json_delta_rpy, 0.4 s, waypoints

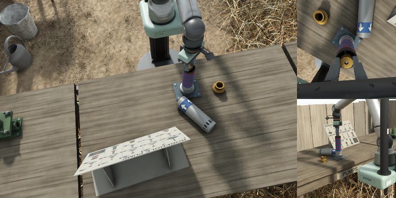R 520 35 220, 0 0 -100, 63 -78 0, 27. Base. Camera 1102 -170 1124, -45 1 -89, 17 98 -8

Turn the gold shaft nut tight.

{"arm": {"position": {"x": 0.2, "y": -1.3, "z": 0.1}, "grip": 0.37}, "base": {"forward": 0.0, "left": 0.1, "turn_left": 0.0}}
